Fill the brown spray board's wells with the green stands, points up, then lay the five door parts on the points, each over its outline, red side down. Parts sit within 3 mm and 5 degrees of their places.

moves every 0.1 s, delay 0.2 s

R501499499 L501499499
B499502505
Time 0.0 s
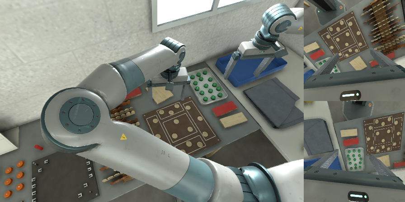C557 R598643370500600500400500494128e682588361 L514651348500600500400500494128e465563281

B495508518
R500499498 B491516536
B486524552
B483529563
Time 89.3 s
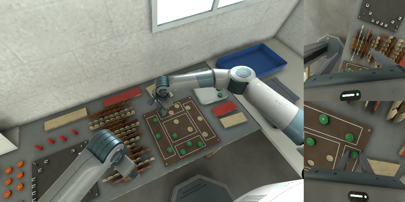C557 R510717367500600500445500584042e594637360 L468669282500600500425500566128e422612211

R511478506500501500500
R523476514500502500503
R537477524500503500500
R550483533500503500500
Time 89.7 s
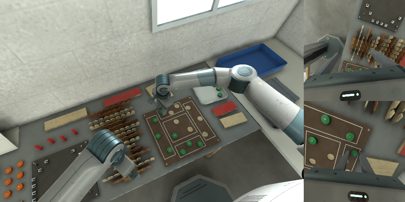C557 R512713368500600500446500584042e597634362 L468669282500600500425500566128e422612211

R559490538500504500500
R563495541500504500500e555495514
R564497541500504500500e553494512
R565498542500504500500
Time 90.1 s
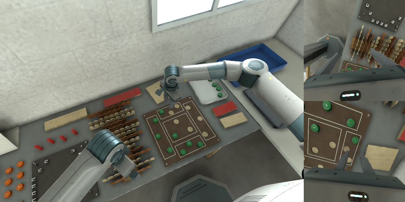C557 R523709377500600501448500586045e608632366 L468668282500600500425500566128e422612211

R565499541500504500500
R565499542500504500500
R565499542500504500500
R565499542500504500500
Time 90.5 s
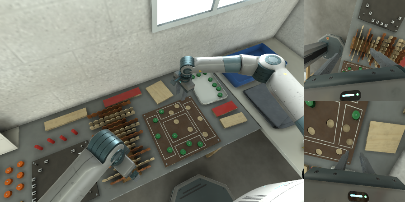C557 R543708390500600501452499588045e625630370 L468669282500600500425500566128e422612211

R565499542500504500500
R565499542500504500500
R564499542500505500500
R564500542
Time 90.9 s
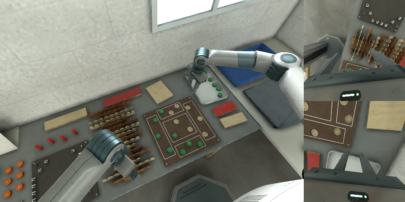C557 R562708404500600500456500590045e641630370 L468668282500600500425500566128e422612211

R564500542500505499500
R562502540500504499500
R556504536500504500500
R545508528501503500500
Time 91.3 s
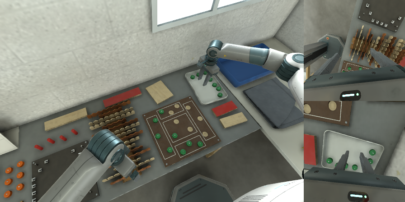C557 R582708417500600500460500592045e652631369 L468668282500600500425500566128e422612211

R529512518501502500500
R516511509
R507508503
hold
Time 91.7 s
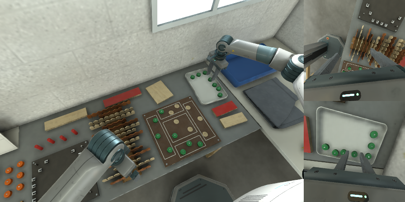C557 R597710427500600500463500593045e658632369 L468668282500600500425500566128e422612211

hold
hold
hold
R501502499
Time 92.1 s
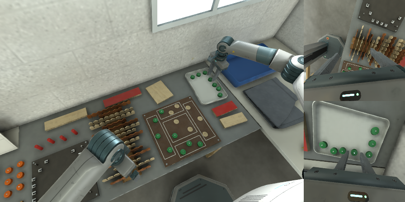C557 R598713428500600500464500593045e658633368 L468668282500600500425500566128e422612211

R501506499
R501511499
R501513499
R500512499
R500509499
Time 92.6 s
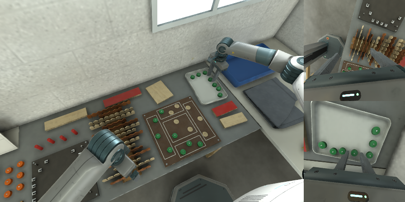C557 R598715428500600500464500593045e658634368 L468668282500600500425500566128e422612211

hold
R501502499
hold
R501499499500500500473
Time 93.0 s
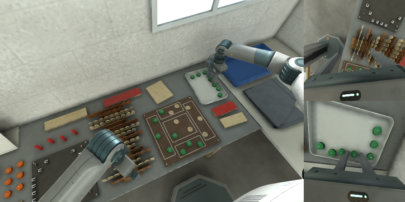C557 R598718428500600500464500593045e657636368 L468668282500600500425500566128e422612211

R501499499
hold
R501499499
R501498499
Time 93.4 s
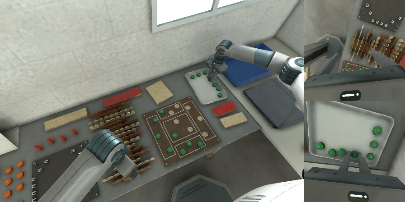C557 R598718428500600500464500593028e657636368 L468668282500600500425500566128e422612211

R501493499
R501486498
R500479495
R498474488
R493473474499500500500e509483499
R488474457498500500500
